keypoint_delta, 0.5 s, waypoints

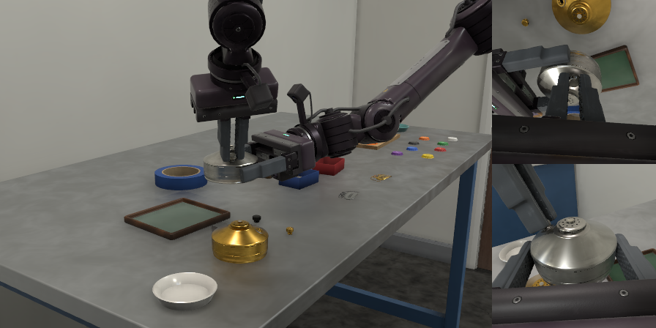R -21 216 806, -84 14 -52, -53 1 85, 84. L -20 181 769, -4 91 42, -96 8 -26, 11. Camera 1184, 0 25 97, 100 0 0

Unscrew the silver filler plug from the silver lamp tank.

R500500500493499508504499491 L501498500523506488475495507
